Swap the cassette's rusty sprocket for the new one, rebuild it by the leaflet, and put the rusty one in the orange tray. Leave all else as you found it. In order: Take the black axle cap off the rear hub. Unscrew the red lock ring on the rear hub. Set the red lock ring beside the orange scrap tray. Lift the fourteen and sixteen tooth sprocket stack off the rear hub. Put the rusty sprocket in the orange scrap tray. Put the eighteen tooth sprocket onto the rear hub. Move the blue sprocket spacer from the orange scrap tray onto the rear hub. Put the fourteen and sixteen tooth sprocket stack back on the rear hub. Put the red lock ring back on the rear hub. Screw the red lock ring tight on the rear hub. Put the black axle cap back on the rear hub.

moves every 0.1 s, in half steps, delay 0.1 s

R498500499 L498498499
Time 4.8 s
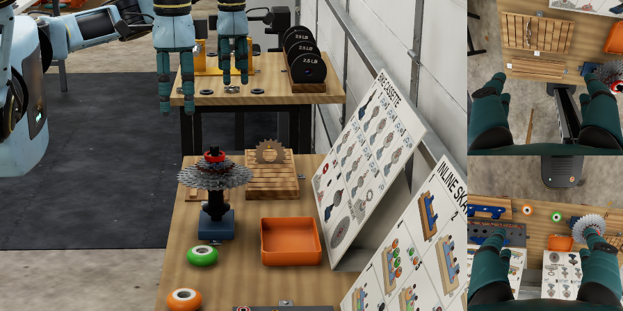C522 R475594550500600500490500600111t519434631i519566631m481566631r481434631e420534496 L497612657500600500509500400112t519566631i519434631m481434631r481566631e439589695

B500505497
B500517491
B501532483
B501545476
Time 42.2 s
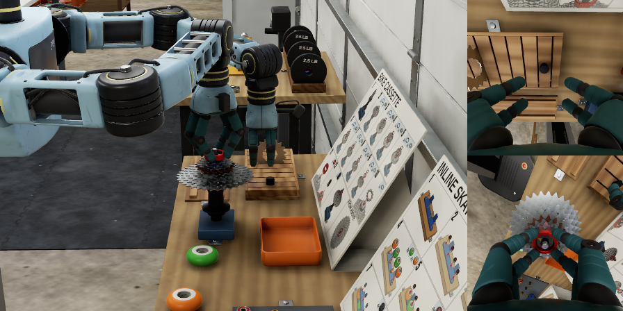C522 R488636599500600500581500559018t519483631i519517631m481517630r481483630e458589529 L512658642500600500499500400051t518533617i519466617m481467617r481533617e459595698

hold
hold
R497498503
hold
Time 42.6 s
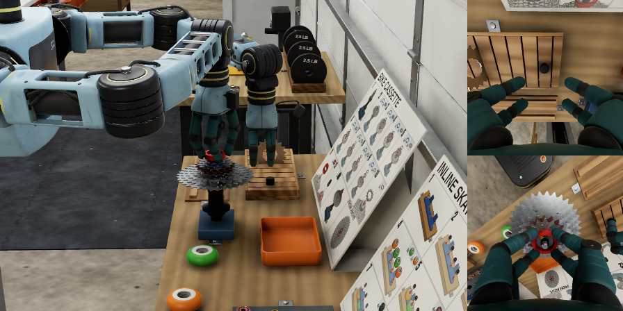C522 R488636599500600500553500585019t519482631i519517631m481516630r481483630e458590529 L512658642500600500499500400051t518533617i519466617m481467617r481533617e459595698

Rt499506498i500489496m500492497r500510497
R497498503500502500500t500502499i500496499m500497499r500503499
R497498503500504500500t500499500i500501500m500501500r500499500
R497498503500506500500t500497500i500503500m500503500r500497500
R497498503500514500500t500496500i500505500m500505500r500496500
R498498501500554500500t499493500i500508500m500509501r500493500
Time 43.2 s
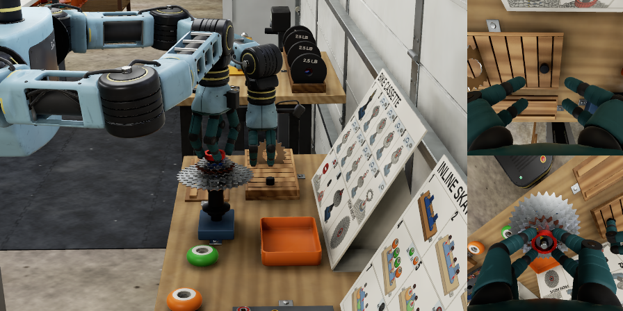C522 R488636599500600500554500584023t519479631i519519631m481518630r481480631e458590530 L512658642500600500499500400051t518533617i519466617m481467617r481533617e459595698

R496498501500600500500t499493500r500493500
R496500499500636500500t499497500i500504500m500505501r500494500
R496500499500652500500m500502500r500497500
R498500499500658500500t500501500r500501500
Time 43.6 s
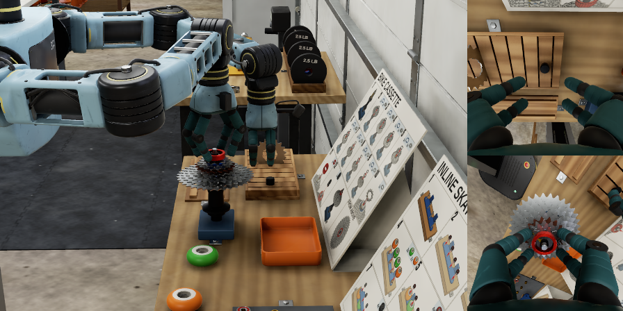C522 R488636600500600500589500546036t518473631i519526631m481526631r481473631e458590530 L512658642500600500499500400051t518533617i519466617m481467617r481533617e459595698

R498498499500660500500
R498498499500660500500
R498498499500658500500e499490498
R498500499500658500500
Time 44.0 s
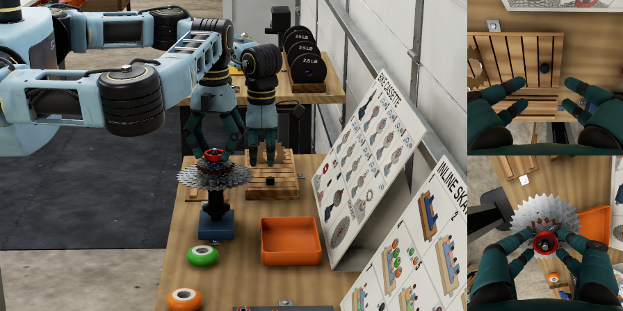C522 R488636600500600500596500471036t518474631i519526631m481526631r481474631e458589530 L512658642500600500499500400051t518533617i519466617m481467617r481533617e459595698

R498500499500658500500
R498500499500658500500
R498498499498658499500
R496498499498658499500
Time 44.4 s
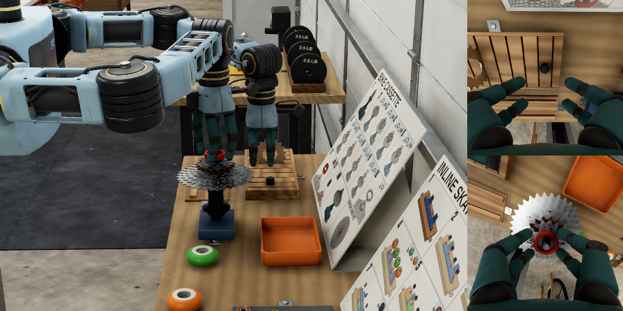C522 R488636600500600500528501404036t518474631i519526631m481526631r481474631e458588530 L512658642500600500499500400051t518533617i519466617m481467617r481533617e459595698

R496498499498658499500
R496500499500658500500
R498500499500658500500
R498500499500660500500
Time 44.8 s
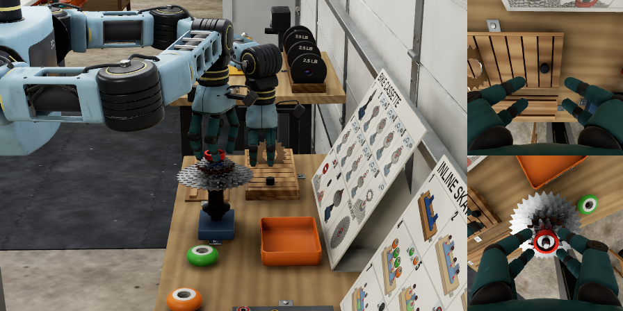C522 R488636600500600500444500417036t518474631i519526631m481526631r481474631e458588530 L512658642500600500499500400051t518533617i519466617m481467617r481533617e459595698

R498498501500660500500
R498498501500658500500e499488502
R498498501500658500500
R498500499498658499500
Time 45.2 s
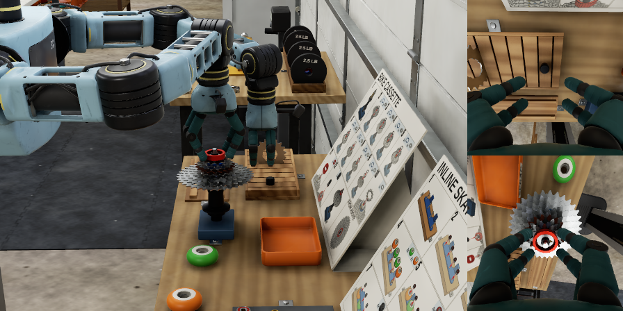C522 R488636600500600500400500491036t518474631i519526631m481526631r481474631e458587529 L512658642500600500499500400051t518533617i519466617m481467617r481533617e459595698

R498498499500658500500
R498500499500658500500
R498500499500652500500t500506500i500495500m500494500r500505500
R498500499500616500500t500510500m500490500
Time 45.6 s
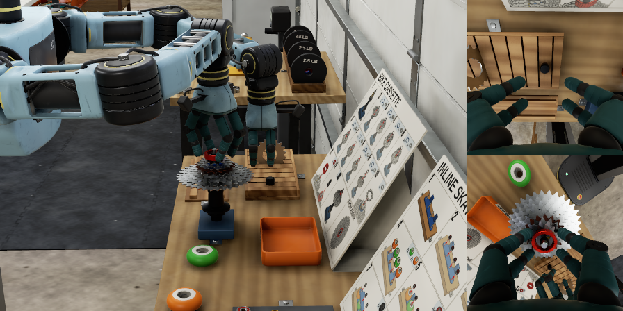C522 R488636600500600500429500571035t518474631i519526631m481526631r481474631e458585529 L512658642500600500499500400051t518533617i519466617m481467617r481533617e459595698

R498498499500574500500t500505500i500495500m500495500r500505500
Rt500499500i500495500m500495500r500505500
Ri500495500m500497500r500505500
Rt500502500i500499500m500499500r500501500
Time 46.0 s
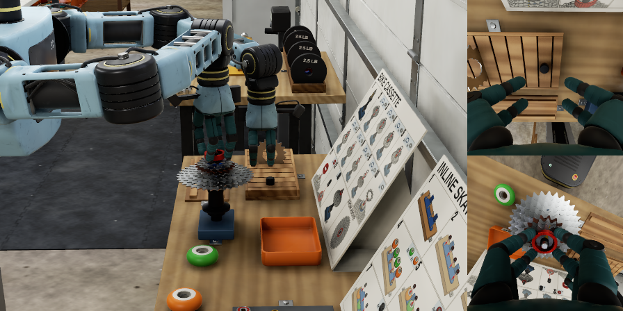C522 R488636599500600500465500594026t518478631i519520631m481519631r481480631e458585529 L512658642500600500499500400051t518533617i519466617m481467617r481533617e459595698

Rt500506499i500494498m500494498r500506498
R498498499500500500500t500510497i500489496m500489496r500512496
Rt500510497i500488495m500488496r500513495
Rt500507498i500490497m500492497r500509497
Rr500507497
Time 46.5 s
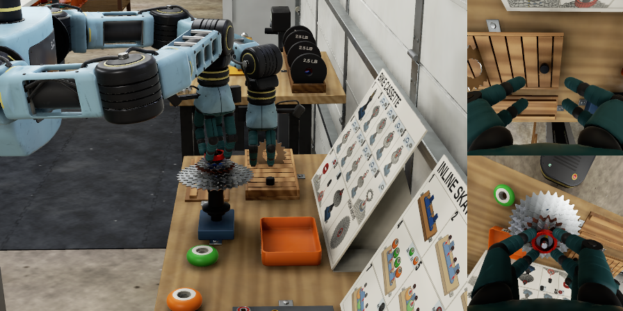C522 R488636600500600500465500594023t519480631i519519631m481516630r481483630e458585529 L512658642500600500499500400051t518533617i519466617m481467617r481533617e459595698

hold
R496496499
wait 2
R496496499500450500500
R496496499500400500500
R496498499500360500500
R498498499500346500500t500507498i500489496m500491497r500509497
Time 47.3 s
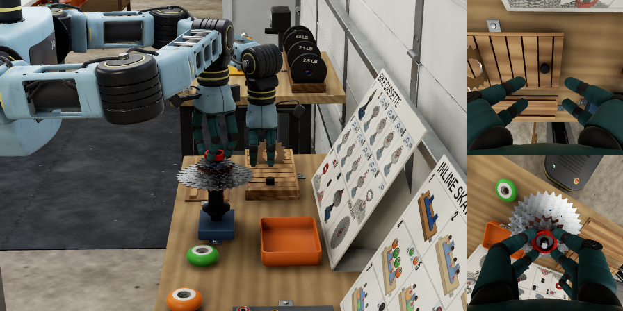C522 R488636599500600500455500589022t519480631i519519631m481516630r481482630e458585529 L512658642500600500499500400051t518533617i519466617m481467617r481533617e459595698

R498498499500340500500t499508497i500487495m500489496r500510497
R498498499500338500500t499509497i500486494m500488495r500512496
R498496499500338500500r500511496
R498496499501338498500i500486495
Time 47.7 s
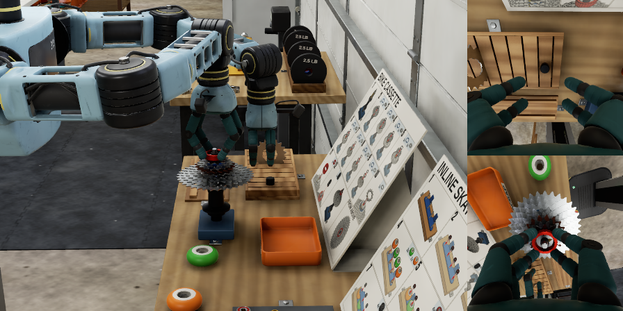C522 R488636599500600500401500514021t519481631i519518631m481516630r481483630e458587529 L512658642500600500499500400051t518533617i519466617m481467617r481533617e459595698

R498496499501340498500i500487495e500500500
R500496500500340500500
R500496500500338500500
R500496500500338500500
